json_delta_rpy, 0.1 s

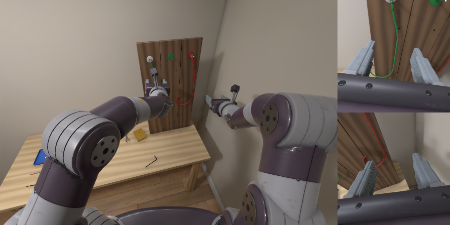R 575 -237 467, 94 6 -33, 4 -100 -6, 66. L 598 51 544, 97 14 -22, 12 -99 -9, 65. Base. Camera 24 -2 909, 72 -1 -70, -1 -100 0

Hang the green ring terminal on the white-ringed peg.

{"done": true}
